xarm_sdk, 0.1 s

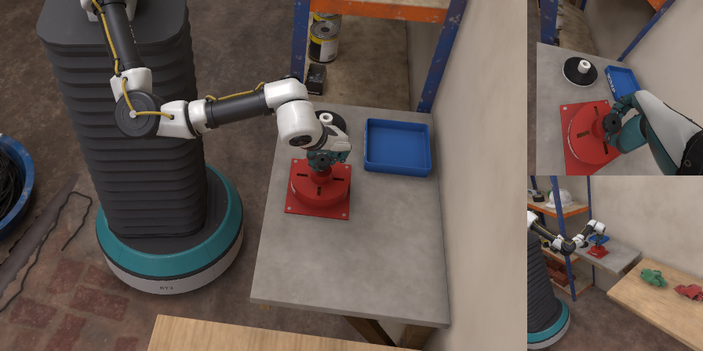R 474 -436 961, 0 0 -100, 81 59 0, 29, tips 15 25 124, 24 70 125, 6 68 124, -10 43 56, -22 42 51. Base. Camera 298 -1243 1884, 3 64 -77, 100 -4 1
arm.set_servo_cartesian([473.8, -436.0, 960.6, 180.0, 0.0, 126.2])
arm.set_gripper_position(256)
arm.move_thumb(15.0, 25.0, 123.8)
arm.move_index(24.0, 70.2, 125.0)
arm.move_middle(5.5, 67.7, 124.4)
arm.move_ring(-10.0, 42.7, 55.7)
arm.move_little(-21.9, 42.1, 50.5)
base.move(0.0, 0.0, 0.0)

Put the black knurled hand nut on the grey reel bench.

arm.set_servo_cartesian([473.4, -441.0, 975.9, 180.0, 0.1, 126.1])
arm.set_gripper_position(119)
arm.move_thumb(17.9, 47.7, 116.7)
arm.move_index(22.3, 56.4, 121.1)
arm.move_middle(5.4, 57.7, 120.5)
arm.move_ring(-10.2, 43.0, 55.6)
arm.move_little(-21.3, 41.3, 51.2)
base.move(-0.2, -0.1, 0.0)
